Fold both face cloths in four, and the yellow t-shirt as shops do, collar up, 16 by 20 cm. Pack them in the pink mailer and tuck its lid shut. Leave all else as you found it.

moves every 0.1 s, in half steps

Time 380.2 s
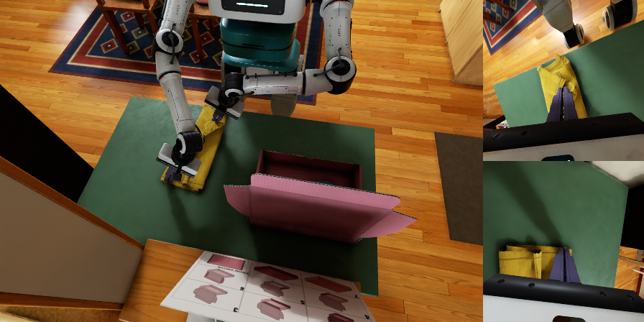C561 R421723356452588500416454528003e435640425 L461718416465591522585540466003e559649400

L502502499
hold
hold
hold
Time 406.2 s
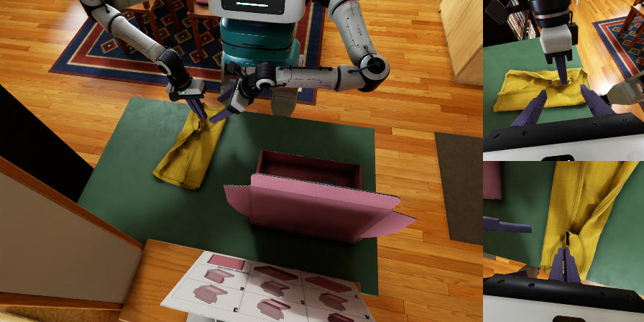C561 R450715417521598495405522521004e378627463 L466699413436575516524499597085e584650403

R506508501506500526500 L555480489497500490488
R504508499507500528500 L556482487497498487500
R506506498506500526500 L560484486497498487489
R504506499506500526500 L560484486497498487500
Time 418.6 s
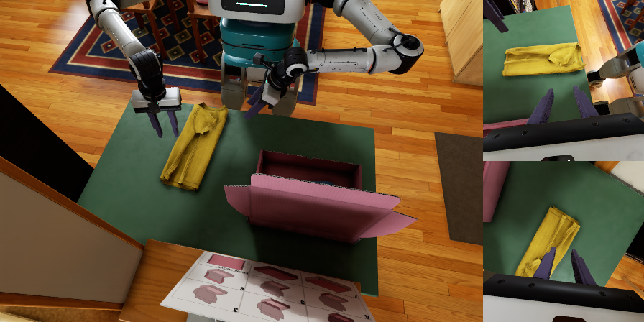C561 R429686379495600493401494490040e391615448 L494692406451586511521499598050e602639408

R504492518501494492500
hold
R501500502
R500500500
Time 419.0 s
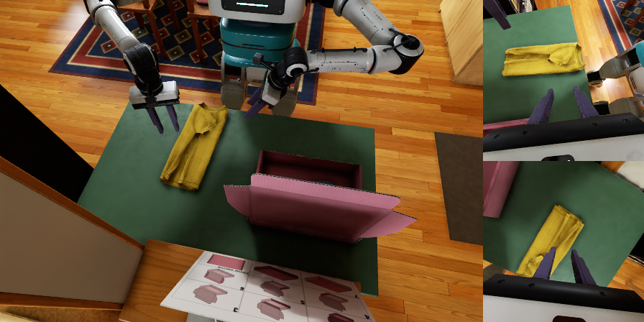C561 R430684382501600493401500487040e389615450 L494692406451586511521499598050e601639408

hold
B501500500
B510500500
B524500500
B535500500
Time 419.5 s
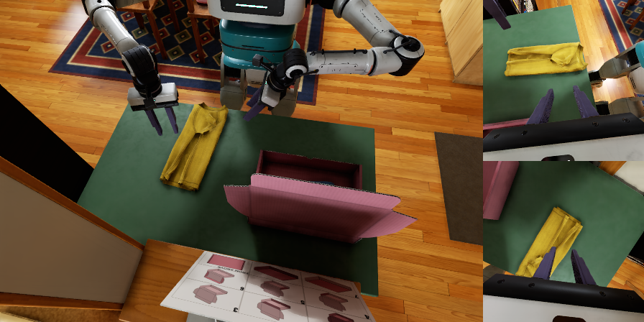C561 R429684378501600492401500487040e388615445 L493692402451586511521500598050e600639404

B535500500
B524500500
hold
hold
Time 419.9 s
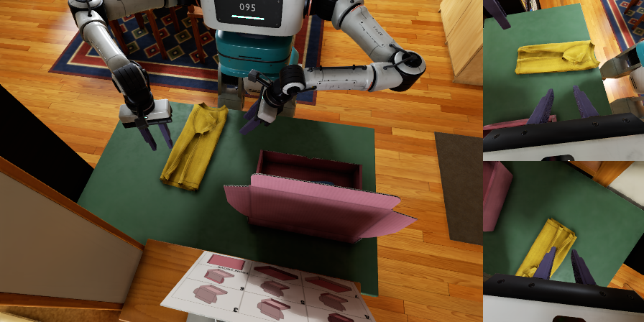C561 R426685366501600493401500487040e385615435 L491692391451586511521499598050e598639393

hold
hold
hold
hold
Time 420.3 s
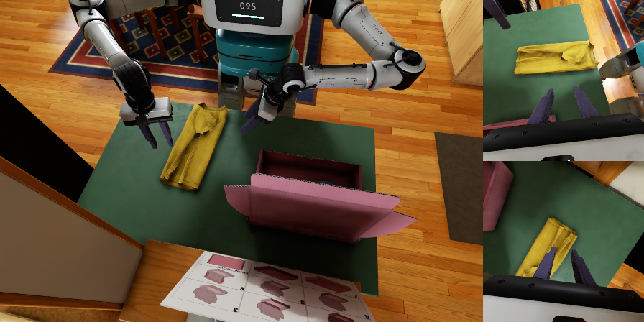C561 R427684367501600493401500487040e386615435 L491692392451586511521499598050e598639394

R497500500500496500500 L496500495
R490502497499490498500 L493500488
R483506495498482497500 L485502481
R481510495498476497503 L480504475498502501500
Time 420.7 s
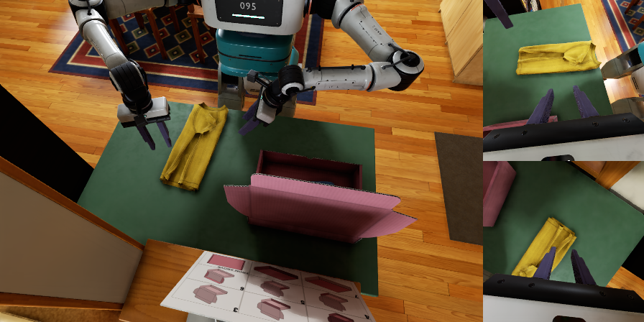C561 R425685367502600492402501480040e384616437 L489692389451586511521499598050e596639393

R481512492498474497500 L478506472500502503500
R481512492498472497500 L475506471501502502497
R482512494496472498500 L474506470
R485516494496474498500 L471508470498500501500
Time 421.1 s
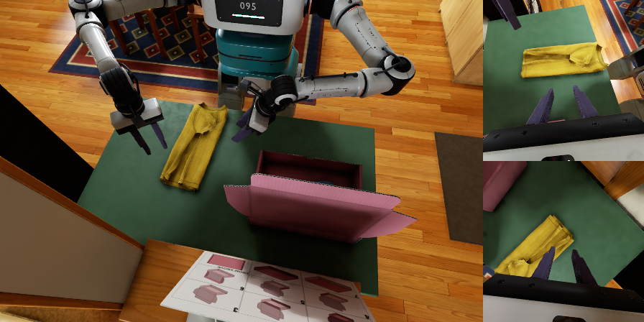C561 R421688365506599491409502460043e382619438 L484693383450586513523499597050e590641390

R487518493498474497500 L469510471
R488518492498474497500 L468512469498502501500
R489520493498474497500 L467514468
R491520492498474497503 L467514468
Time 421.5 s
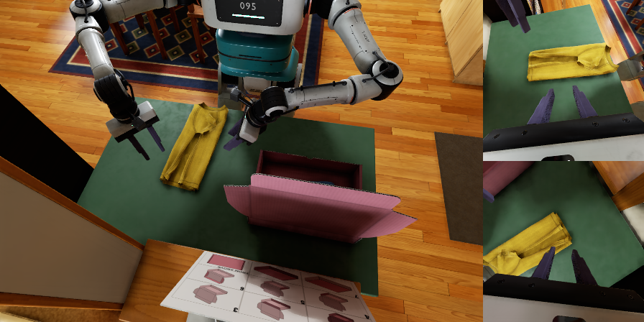C561 R418692364510599491418503442043e381622439 L477696376450586513524500597047e583643388

R493520491496474495500 L464514467500500503500
R495522491496472495500 L464514467
R497524492498472497500 L461514467500502503500e457500491
R498524491498474497500 L461516467e453502492
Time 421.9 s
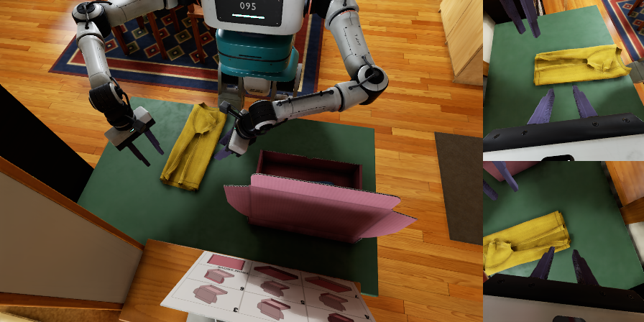C561 R417697362515598491433504426046e381625439 L468699369449585514525499597047e574644386

R498526491498474497500 L459518464500502500500
R501530492499474496500 L455522466503502500500
R503532490499474496500 L450526466503502500500
R504534492499474496500 L449530464
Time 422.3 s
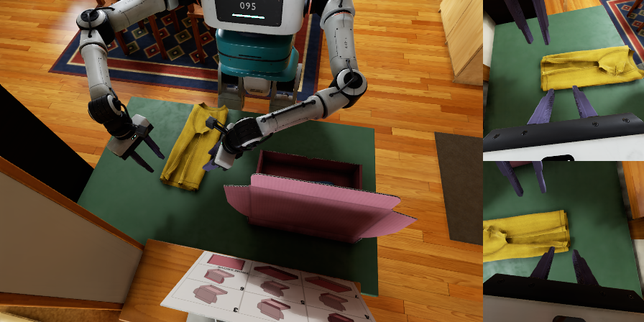C561 R417703360520598494449505414046e383629436 L459704362449584517527497596047e560646385

R504536492499474496500 L446534464501502502500
R505538491499474496500 L446536464501502502500
R507536492499476498500 L450532466
R507532492499480498500 L455528469500500500500
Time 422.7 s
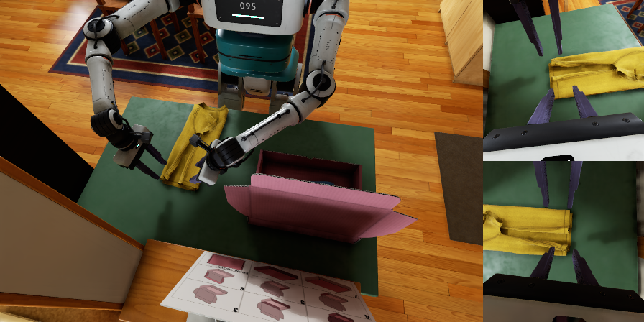C561 R418711358524597498467506406046e387634432 L447711354449584519529496596047e540649388

R506524495499484498500 L463522476
R505516496499490498500 L475514484500500500500
R502508499 L488508492
R500502500500498500500
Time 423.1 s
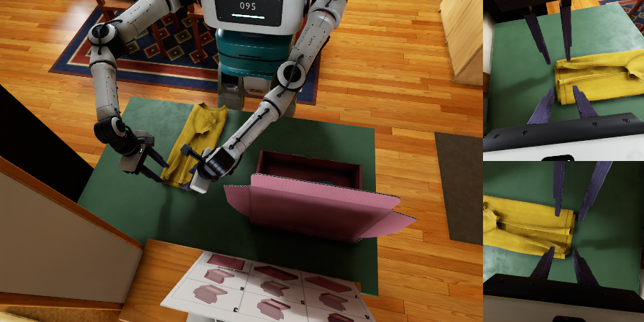C561 R419715357525597499475506403046e389637431 L442715351449583521530494595047e523646395

hold
hold
R499506498 L499506498
R499514498 L500512500
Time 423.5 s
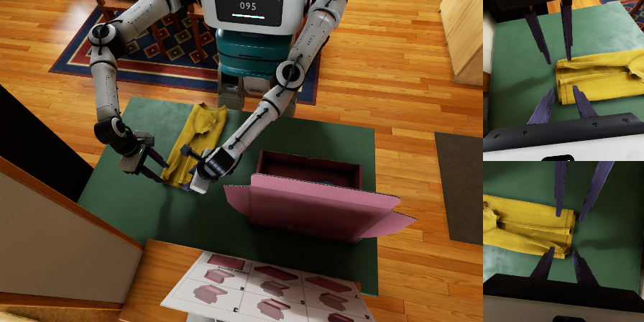C561 R419715357525597500475506403046e389637430 L442715351449584520529495595047e522646395

R500524500 L501518502
R502530499 L500516500
R502520499 L500508500
R500506500
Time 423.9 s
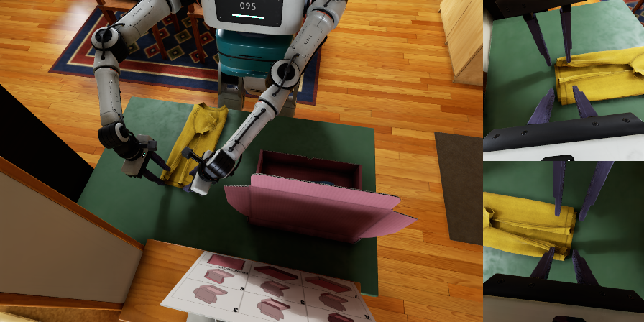C561 R419720357525597500475506403046e390639430 L442718351449584520529495596047e519647397

hold
hold
hold
R500504500 L500502500
R500506500 L500504500
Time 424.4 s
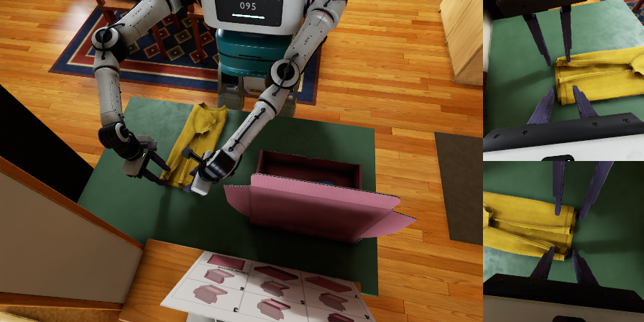C561 R419721357525597500475506403046e390639430 L442718351449584520529495595047e519647397

R500508500 L500504500
R500510500 L500504500
R500510500 L500504500
R500508500 L500504500
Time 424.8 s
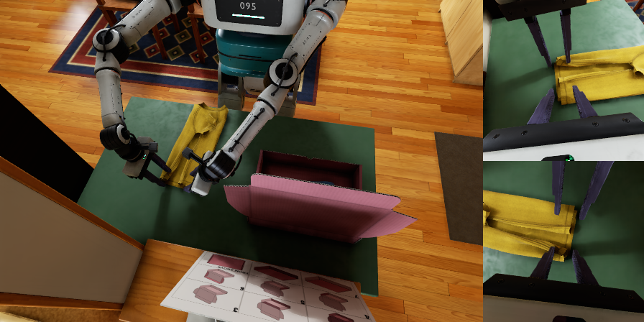C561 R419723357525597500475506403046e390640430 L442719351449584520529495596047e518647398

R500506500 L501504502
R500506500 L501504502
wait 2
R500500500
hold
L499500498
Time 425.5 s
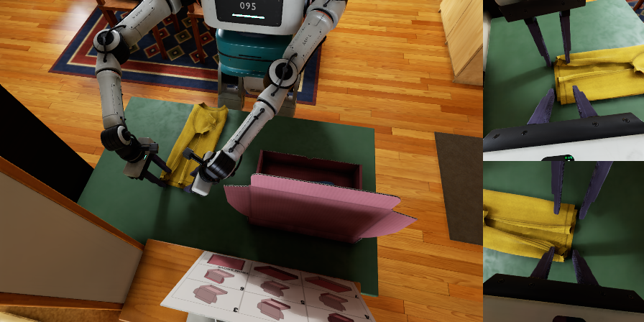C561 R419724357525597500475506403046e391641430 L442720351449584520529495595047e518647398

L498504494500494500500e528514488
R500502500 L496508495498488501500e563530470
R500502500 L500514497498484501500
R500502500 L500512500500484503500
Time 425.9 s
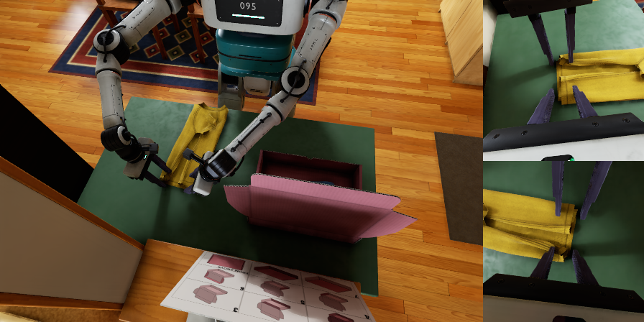C561 R419724357525597500475506403046e391641430 L442722350447584515522496598047e528651394

R498504501 L498510501501484502500
L499508498501486502500
R500502500 L499506498500492503500
hold
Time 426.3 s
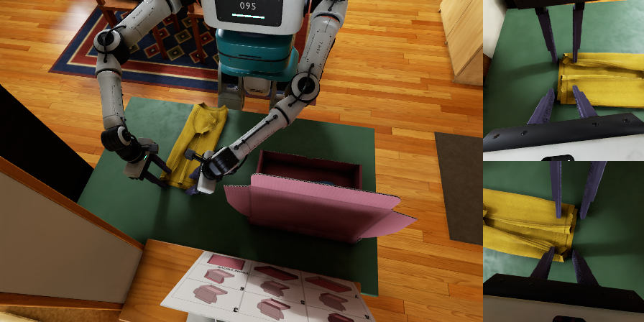C561 R419725357525597500475506403046e391641430 L441724350445583510512496599047e534655392

L500500500500500500500
hold
hold
hold
R500502500 L500502500
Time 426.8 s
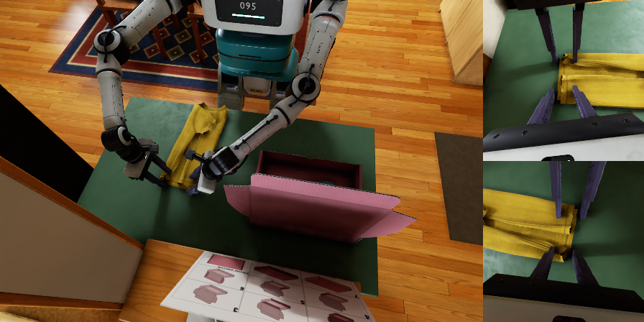C561 R419725357525597500475506403046e391641430 L441724350445583510512496599047e534655392

R500504500 L500504500
R500506500 L500504500
R500508500 L500504500
R500508500 L500506500
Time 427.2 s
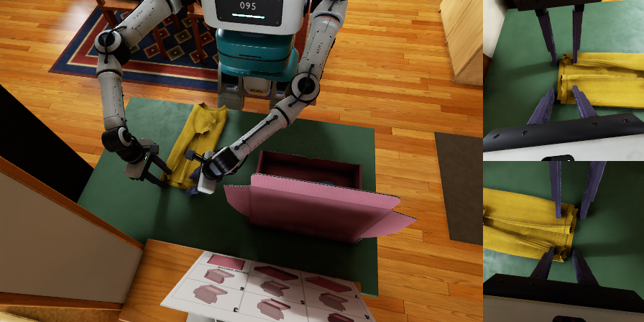C561 R419725357525597500475506403046e391642429 L441724350445583510512496599047e534655392

hold
L500506500
R500508500 L500508500
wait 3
R500508503500500500495 L500508500499500498493
R501508504 L500508503
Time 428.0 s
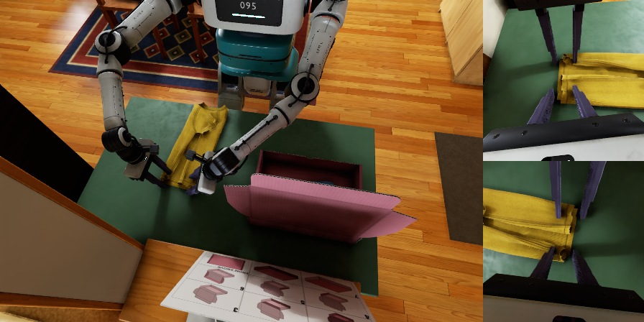C561 R419725357525597500475506403046e391642429 L441724350445583510512496599047e533655393

R501508504500500500490 L501508504499500498488
R501508504 L502508503
R499508506500500500490 L502508503500500500495
R499508506 L501508504
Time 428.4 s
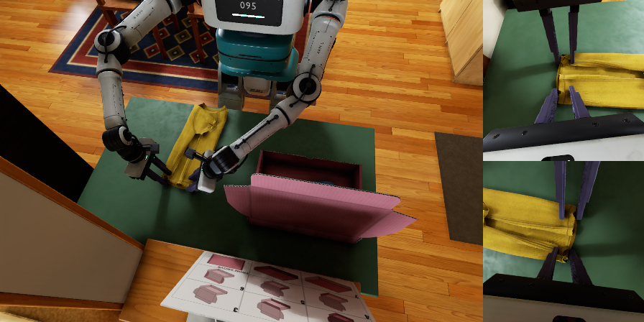C561 R419725358525597500475506403030e391642430 L441724351444583510512496599030e535656392

R499510506500500500494 L501508504499500498494
R501510507 L502508506
R499510506500500500495 L502508503502500499495
R501510507 L501508504502500499500
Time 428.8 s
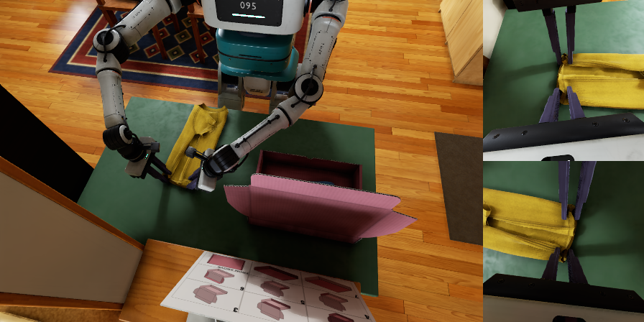C561 R420725359525597499475506403020e390642431 L441724352445583510512496599020e536656392

R499510506500500500494 L501508504499500498494
R501510507 L502508506
R501512507501502502493 L502508503502500499493
R500510510501500502493 L503508508502500499493
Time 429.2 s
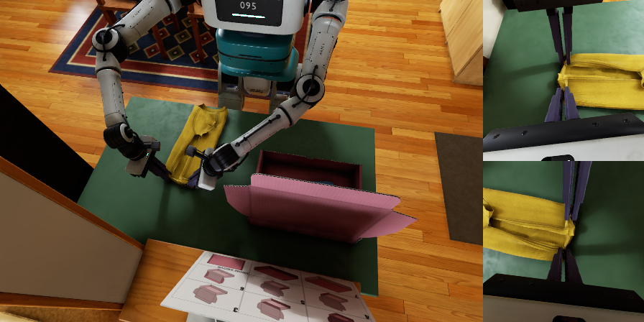C561 R420725360525597499475506403007e389642432 L441724353445583510512496599006e537656392

L502508506
R499512506
hold
hold
R499510506
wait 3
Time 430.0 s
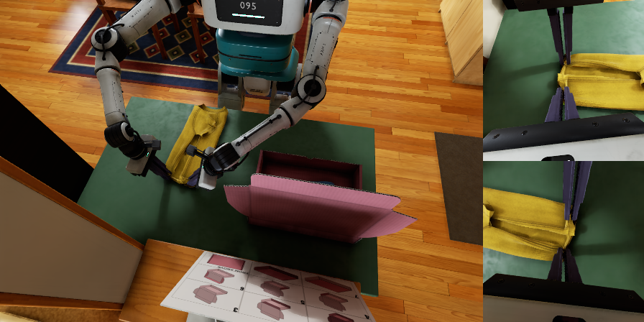C561 R420725360525597499475505403007e388641432 L442724354444583510512496599006e538656391

R497502500496502501500 L500500497494498499500
R495492494488504504500 L499490493489496499500
R492482483478508507500 L496480482480492501500
R492472471471508508495 L492472471474490503490
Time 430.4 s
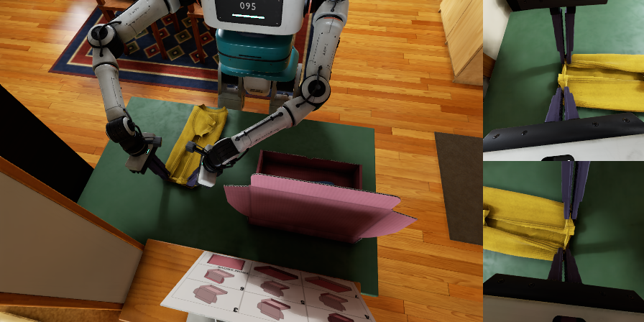C561 R419723359522597489472496404006e384640436 L441722352444583501509505600006e542656390

R491474463471508508500 L490476465475492504500
R490482462474506506500 L490484462480494503500
R491492469481504505500 L492492471484494502500
R495496478488504502500 L494496479488496502500
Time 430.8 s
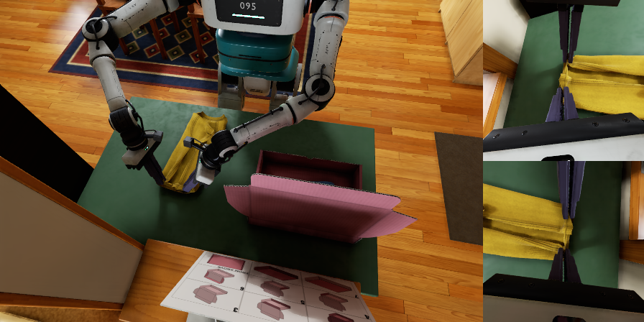C561 R417719351516594470469476408004e381638440 L439718344443581485503520598004e544654389

L498498488
R499500496498500501500 L499500496
R500500500498500501500
R500500500
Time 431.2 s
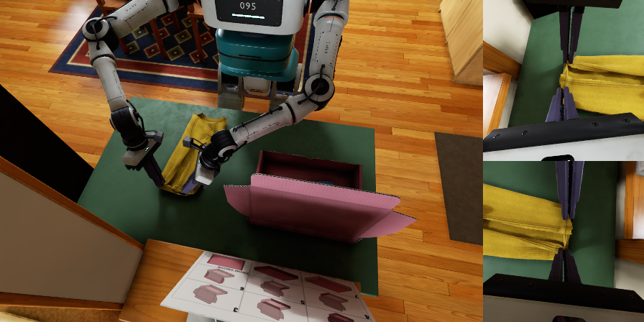C561 R417719350516593468468474409004e381638440 L439718343443580483502523597004e543654389

hold
hold
hold
R501492504 L502490503500502500500
R502480509502500499500 L502480506503504500500
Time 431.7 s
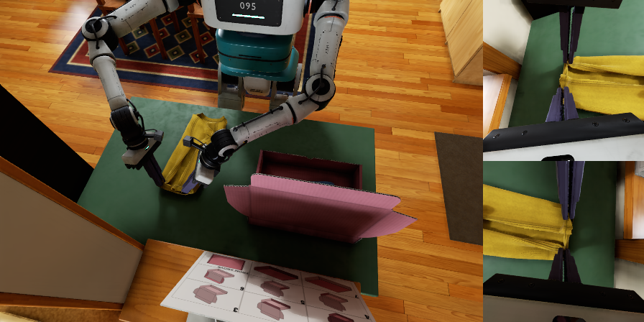C561 R417718350516593468468474409004e381638440 L439716343443580483503522597004e544653389

R503462513504498499500 L504464512504506499500
R505452519506498498500 L505454519504508499500
R506450523508498497500 L506450523506508501500
R507450525508498497500 L507452525506510501500e517474489
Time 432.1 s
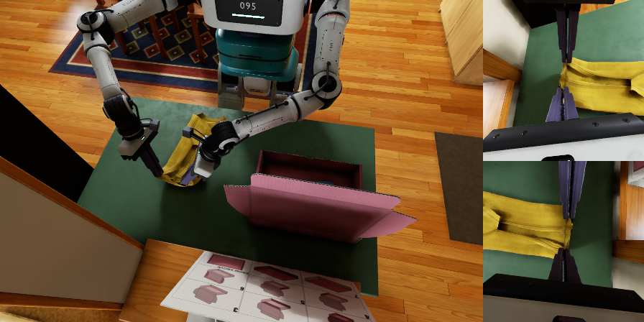C561 R418708355518594472469479407004e379634442 L440706348442581490509519598004e547650387

R510452528508498497500 L508452529507508499500
R509454531506498498500 L510454533506506498500
R509456534506498498500 L509456537506506498500
R511458537508498497500 L510456538507506499500
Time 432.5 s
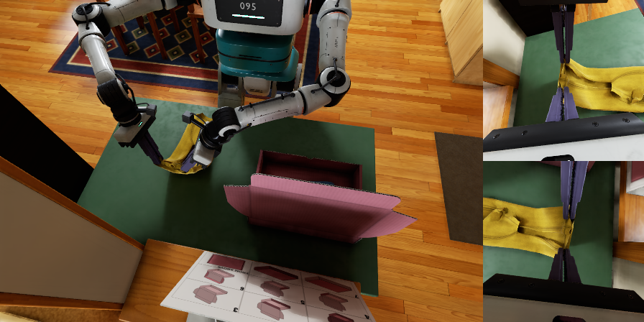C561 R420698362520595477470484406004e376630446 L442696355442582496513514598004e551644385

R513462538506498498500 L511462540507504499500
R512466541504498499500e489478519 L512466541e512492496
R511472540 L511472543e522482495
R511478537 L511480540e519484495
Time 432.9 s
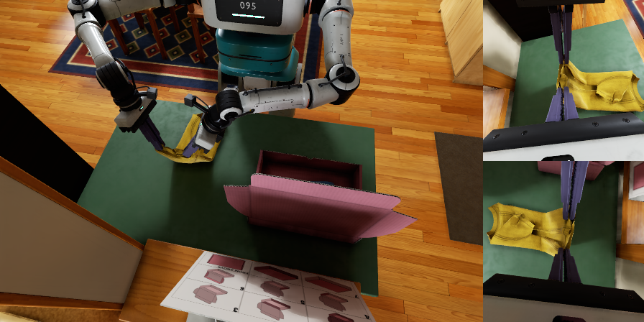C561 R423691371521596479470486406004e374626450 L445689364442582498514512598004e555641384

R507486528 L510488528e513492497
R504492518 L505492519502502499500
R502498509 L502496509
hold
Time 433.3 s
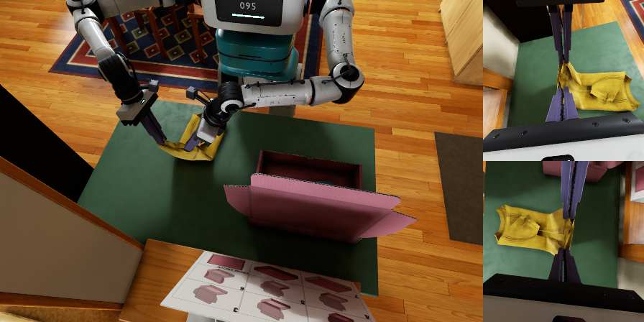C561 R424689374521596480470486405004e372625453 L446688367443582499515512598004e557640384

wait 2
B499500500
B490500500
L501500502 B476500500
R501496504500500500500 B465500500
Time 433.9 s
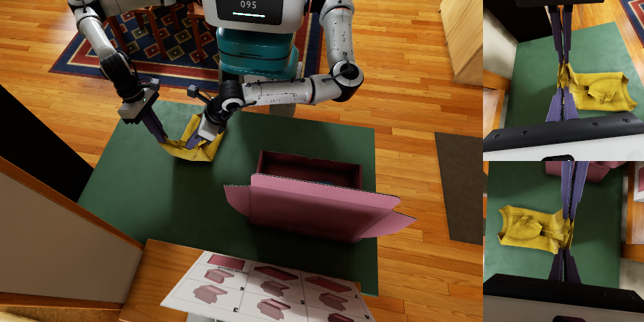C561 R425690378521596480470487405004e373625457 L447688371443582500515511598004e558640388

B465500500
B476500500
hold
hold
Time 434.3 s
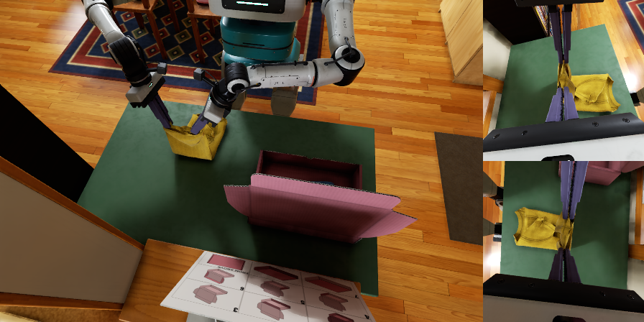C561 R427689390521596479470486405004e376625468 L449688383443582499515512598004e561640399

hold
hold
hold
hold
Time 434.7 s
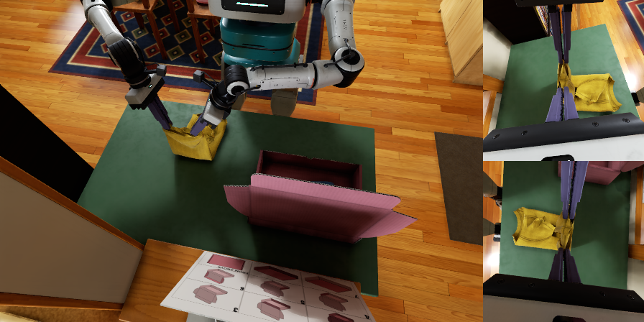C561 R427689389521596480470487405004e375625467 L449688382443582499515512598004e561640398

hold
R503500508497500500500 L503500508498498501500
R507500515494502499500 L506500518496498501500
R510504525490504500500 L510504528493496501500
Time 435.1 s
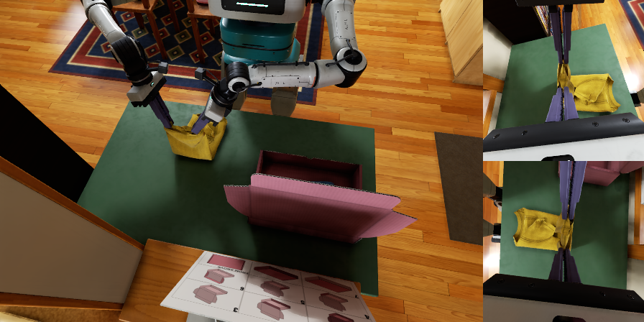C561 R428689391521595477469484406004e375626469 L450688384442582496514514598004e562640398

R510506533488504502500 L513508536488492502500
R511510537486504501500 L514510540488492502500
R513512536487504500500 L514512540490494503500
R513514536487504500500 L511514537490494503500
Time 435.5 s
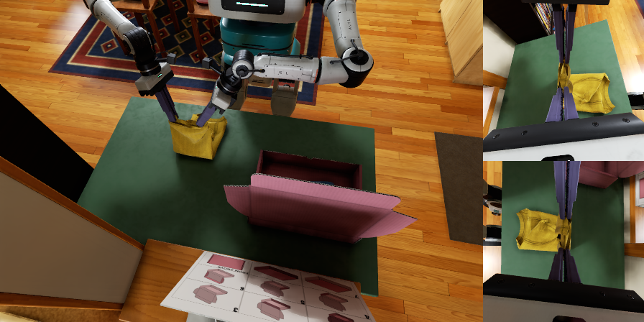C561 R430691398519592467467474409004e371627479 L453690393441580486508523597004e567641398

R512514534487502500500 L511516537490492503500
R509518534487502500500 L510516535491492502500
R508522532490504500500 L509522534491494502500
R509526531490504500500 L508528532490494500500
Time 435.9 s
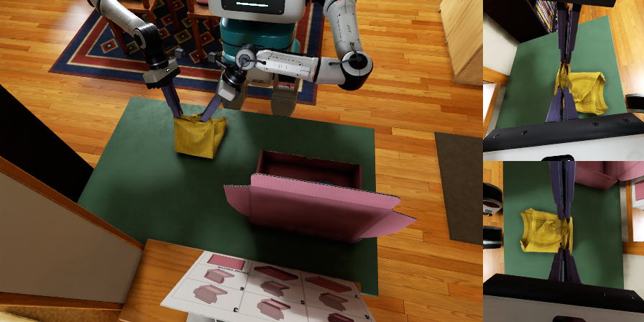C561 R433696406518589458465466413004e369629488 L455695400441577477502530595004e568644399

R511530530490504500500 L509528531491494502500
R508530527490504500500 L508530529493494501500e495520504
R506528523490502500500 L507528522493494501500
R504520518 L504522518
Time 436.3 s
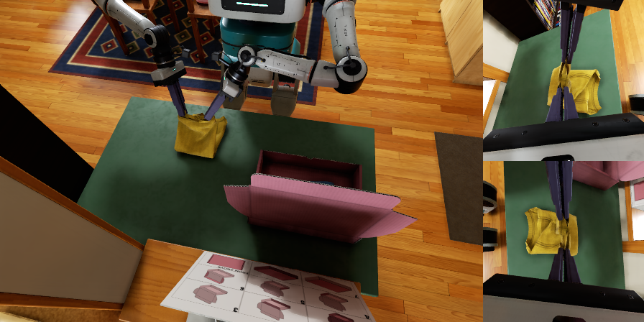C561 R434702411517586451463460416004e368632494 L457701406441575470497535594004e567649400

R503514510497502500500 L502514512496498501500
R501506504 L501506504
L501502502
hold
hold
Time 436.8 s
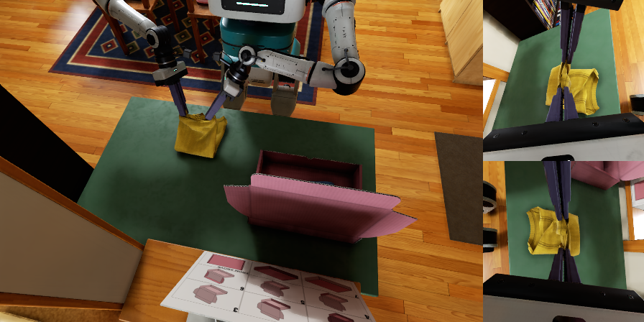C561 R435703412517585451462459417004e368633495 L457702407441575469497537593004e566651401

R500500500498500501500
hold
R501504502497500500500 L501504502
R505512503494502499500 L505512503497498502500
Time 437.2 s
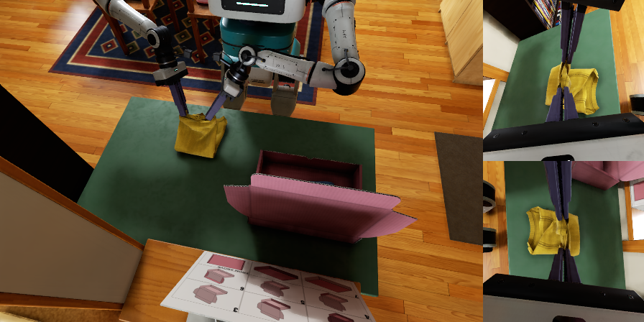C561 R435704412516584449462458418004e368633495 L457703408441574468497537593004e566651401

R509524508493502501500 L512524508494496502500
R514534512487504500500 L514534512491492502500
R514540512484504500500 L514540512488492502500
R513540510486504498500 L512540511490492503500
